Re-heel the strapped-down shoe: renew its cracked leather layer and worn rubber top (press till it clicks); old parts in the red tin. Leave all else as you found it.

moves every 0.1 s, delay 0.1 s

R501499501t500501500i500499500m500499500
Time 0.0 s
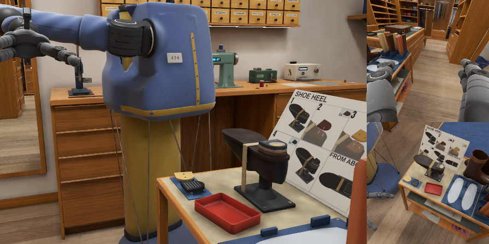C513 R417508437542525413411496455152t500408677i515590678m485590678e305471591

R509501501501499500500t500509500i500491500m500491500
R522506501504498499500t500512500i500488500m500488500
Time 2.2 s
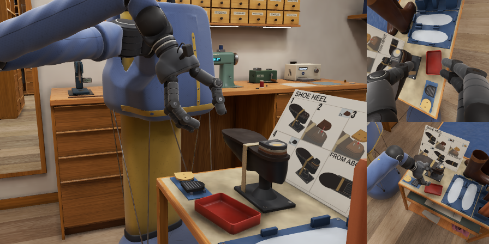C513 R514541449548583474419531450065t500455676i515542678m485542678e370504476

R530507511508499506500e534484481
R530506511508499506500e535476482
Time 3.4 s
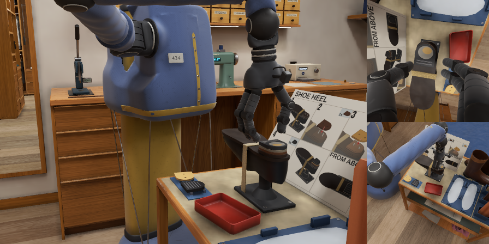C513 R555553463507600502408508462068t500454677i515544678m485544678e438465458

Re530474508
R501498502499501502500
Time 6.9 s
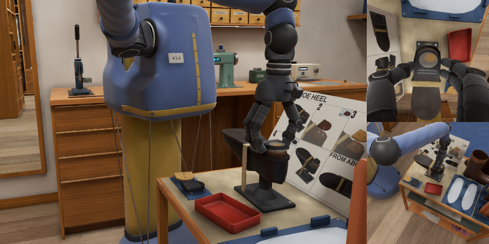C513 R558562462498600499406498467057t500459677i515539678m485539678e455445464

Rt500499500i500495500m500495500
Rt500507498i500496499m500496499
Rt500521495i500487497m500486497
Rt500534489i500478494m500478494
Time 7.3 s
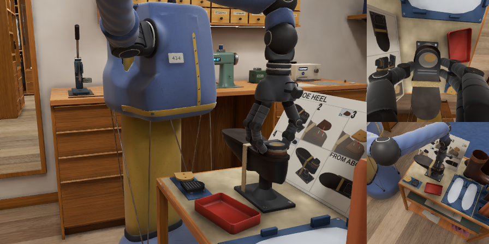C513 R558562462498600499406498467055t500459677i515537678m485537678e455445464

R500496501t500535488i500475493m500475493
R500491501t500535487i500474492m500473492e501492503
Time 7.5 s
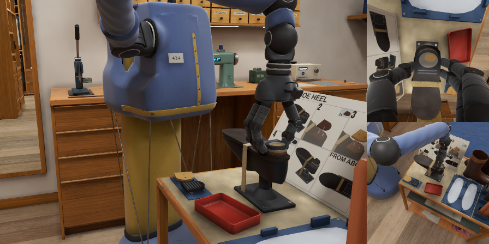C513 R558562462498600499406498467052t500462676i515536678m485536678e456445464

R500486501e502482507
R500483502t500534488e501480508
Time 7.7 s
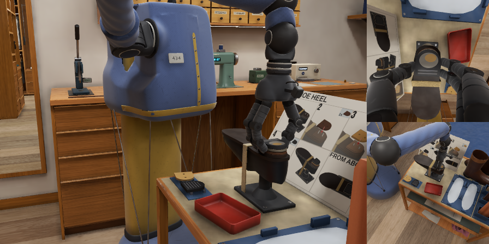C513 R558561462498600499406498467051t500463676i515536678m485536678e456444465

R493481499499504500500i500473492
R482480495500510500500
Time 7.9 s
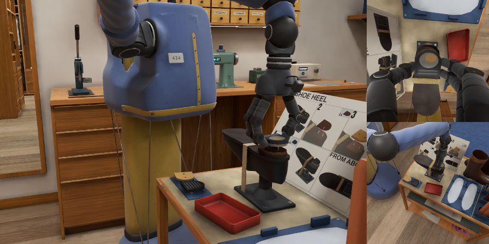C513 R558557462498600499406498467051t500463676i515536678m485536678e456438467

R469485488500518500500e468499499
R458495481500526500500e463496501
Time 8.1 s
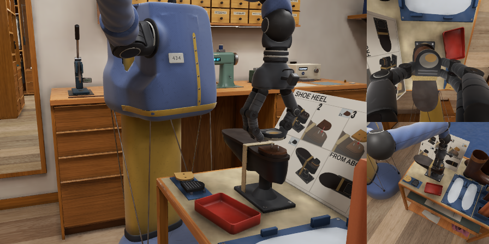C513 R554553461498600499404498473051t500463676i515536678m485536678e451437467

R456510478500532500500e463503499
R462525477500536500500e468519493
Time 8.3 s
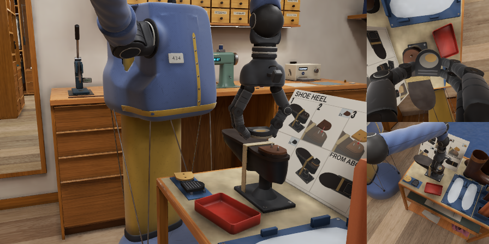C513 R545552457498600500400498493051t500463676i515536678m485536678e442436467

R470537478500538501500e476533488
R476544480500538501500e483535488
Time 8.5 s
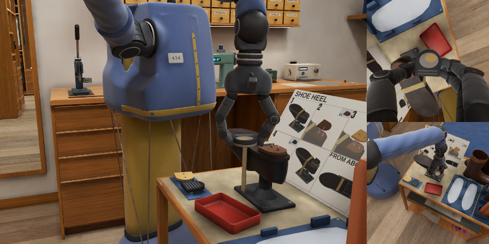C513 R536558451498600500402498520051t500463676i515536678m485536678e435439466

R483546484500533501500
R489542490499525501500e493537489
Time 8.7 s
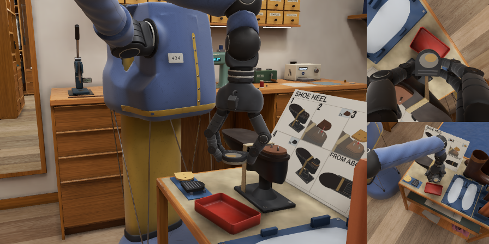C513 R531568446498600502412497548051t500463676i515536678m485536678e431447464

R494534495499518500500
R498526500499511500500
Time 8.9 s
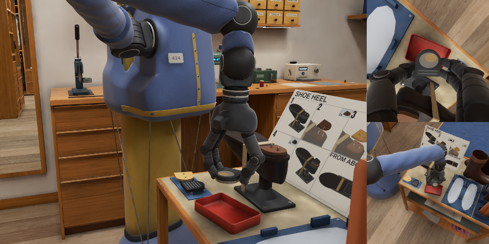C513 R528578444498600502423497564051t500463676i515536678m485536678e430454461

R501515502499505500500
hold
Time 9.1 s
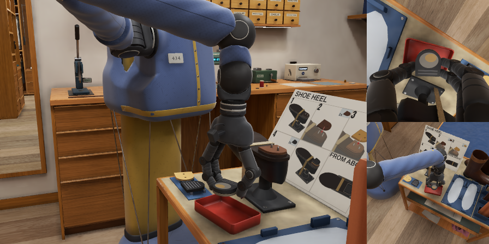C513 R528584443498600502430497571051t500463676i515536678m485536678e430459460

R501499502
hold
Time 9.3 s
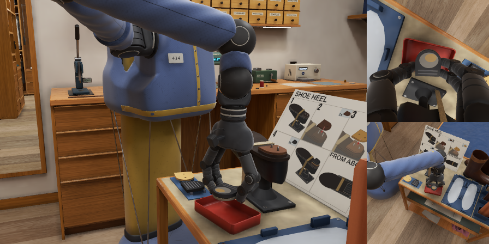C513 R528586443498600502431497572051t500463676i515536678m485536678e430460460

hold
R500509501
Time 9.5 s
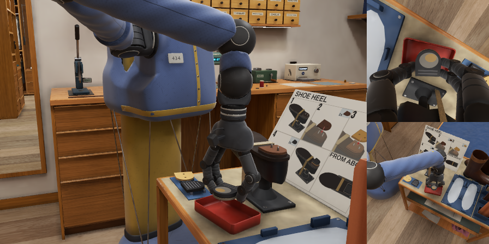C513 R528586443498600502431497572051t500463676i515536678m485536678e430460460

R500520502
R500522502
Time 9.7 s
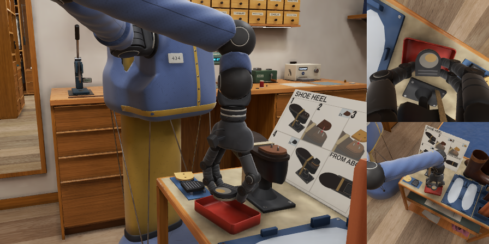C513 R528587443498600502431497572051t500463676i515536678m485536678e430461460

R500517502
R500511502
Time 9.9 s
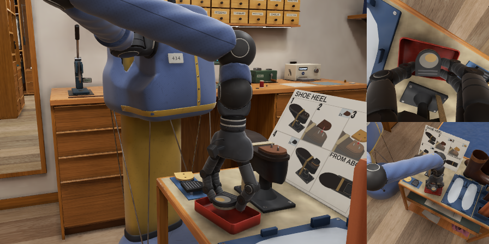C513 R528593443498600502431497572051t500463676i515536678m485536678e431464459

R500507502
hold
